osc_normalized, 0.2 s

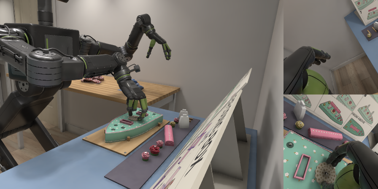R 512 -33 837, 0 -1 -100, 94 -33 0, 38, tips 15 20 124, 23 72 125, 6 75 125, -10 42 57, -22 42 51. L 450 369 1045, 0 0 -100, -100 0 0, 96, tips 15 12 123, 21 -106 124, 4 -106 125, -13 -107 122, -28 -104 102. Base. Camera 809 -707 1104, -37 90 -24, 92 39 6

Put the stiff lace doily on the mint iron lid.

[0.001, 0.000, 0.008, 0.000, 0.000, 0.000, -0.18, -0.004, -0.051, 0.002, 0.000, 0.044, 0.001, 0.000, 0.044, 0.002, 0.000, -0.006, 0.040, 0.003, -0.014, 0.036, 0.000, 0.000, 0.000, 0.000, 0.000, 0.000, -1.00, 0.000, 0.000, 0.000, 0.000, 0.000, 0.000, 0.000, 0.000, 0.000, 0.000, 0.000, 0.000, 0.000, 0.000, 0.000, 0.000, 0.000, 0.000]
